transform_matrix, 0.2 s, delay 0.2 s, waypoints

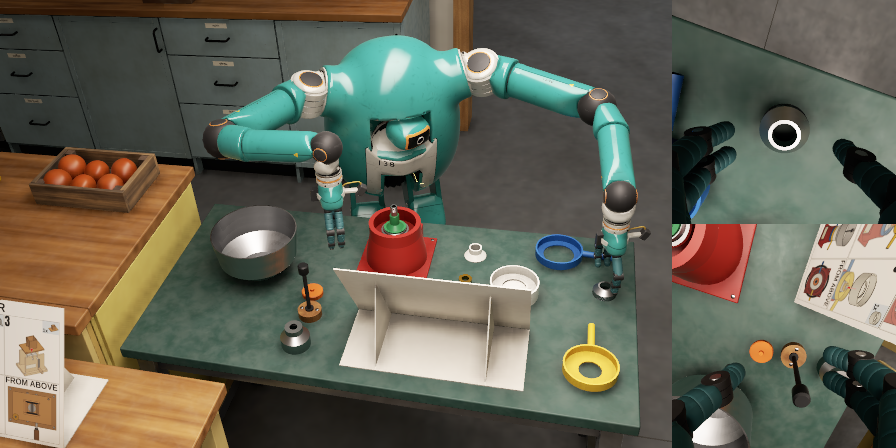R 483 -220 972, 2 -2 -100, 100 0 2, 64, tips 0 -41 145, 12 40 146, -12 40 146. L 577 427 803, -1 1 -100, 100 -9 -1, 81, tips 0 50 146, 12 -49 147, -12 -48 147. Base. Camera 1942 -260 2101, -80 3 -60, 10 99 -9
right matrix: -0.003 1.000 0.016 0.483 1.000 0.003 -0.019 -0.220 -0.019 0.016 -1.000 0.972; gripper: 0.064; thumb: 0.000 -0.041 0.145; index: 0.012 0.040 0.146; middle: -0.012 0.040 0.146
left matrix: 0.092 0.996 -0.006 0.577 0.996 -0.092 0.009 0.427 0.008 -0.007 -1.000 0.803; gripper: 0.081; thumb: 0.000 0.050 0.146; index: 0.012 -0.049 0.147; middle: -0.012 -0.048 0.147
base: 0.000 0.000 0.000

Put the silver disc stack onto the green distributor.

right matrix: 0.023 1.000 0.016 0.548 1.000 -0.022 -0.013 -0.290 -0.013 0.016 -1.000 0.958
left matrix: 0.096 0.995 -0.008 0.577 0.995 -0.096 0.009 0.427 0.008 -0.009 -1.000 0.802; gripper: 0.082; middle: -0.012 -0.049 0.147
